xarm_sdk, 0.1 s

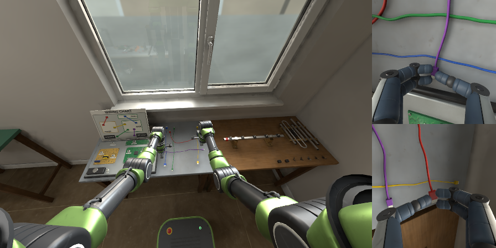R 700 -158 837, 58 9 -81, 80 11 58, 7, tips 0 -13 129, 12 11 130, -12 11 130. L 631 144 765, 20 0 -98, -98 1 -20, 3, tips 0 10 128, 12 -10 130, -12 -10 131. Base. Camera 114 -6 1668, 67 -5 -74, -7 -100 0
right.set_servo_cartesian([700.4, -157.7, 836.8, 144.2, -0.5, 97.8])
right.set_gripper_position(45)
right.move_thumb(0.0, -12.9, 129.1)
right.move_index(11.5, 11.1, 129.9)
right.move_middle(-11.5, 10.6, 129.9)
left.set_servo_cartesian([631.4, 143.7, 764.6, -168.2, -0.2, -90.4])
left.set_gripper_position(21)
left.move_thumb(0.0, 10.3, 128.3)
left.move_index(11.5, -10.2, 130.5)
left.move_middle(-11.5, -9.5, 130.7)
base.move(0.0, 0.0, 0.0)

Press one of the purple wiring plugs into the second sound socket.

right.set_servo_cartesian([700.6, -157.5, 836.7, 144.2, -0.5, 97.8])
right.set_gripper_position(0)
right.move_thumb(0.0, -8.0, 127.2)
right.move_index(11.5, 5.1, 125.9)
right.move_middle(-11.5, 4.0, 125.5)
left.set_servo_cartesian([631.5, 143.7, 778.0, -165.2, -0.1, -90.4])
left.set_gripper_position(0)
left.move_thumb(0.0, 4.0, 124.3)
left.move_index(11.5, -3.5, 126.9)
left.move_middle(-11.5, -3.1, 127.1)
base.move(0.1, 0.1, 0.0)
